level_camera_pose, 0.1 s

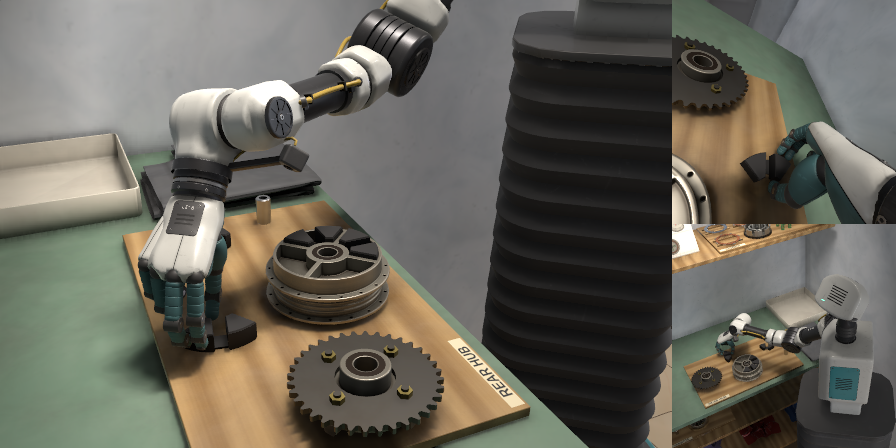R -147 432 636, 0 100 0, -21 0 -98, 38, tips 15 19 124, 24 73 125, 6 72 125, -10 40 66, -21 39 59. Base. Camera 471, 0 44 90, 100 0 0
R463608409500600500479500402038t500500500i500500500m500500500r500500500l500500500 B500500500

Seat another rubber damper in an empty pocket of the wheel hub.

R463609409500600500479500402031t500504500i500495500m500495500l500500499
